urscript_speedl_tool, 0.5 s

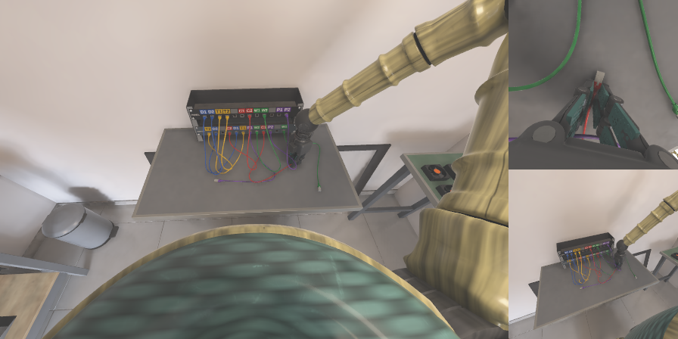R 189 651 523, 0 100 0, 50 1 -87, 11. Base. Head -3 54. Camera 674, 0 81 59, 100 0 0

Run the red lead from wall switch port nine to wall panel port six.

speedl(in_tool([-0.005, -0.001, -0.239, 0.01, 0.01, -0.05]), a=5)
rq_move(254)
set_base([0.000, 0.000, 0.000])
set_head([0.00, 0.00])
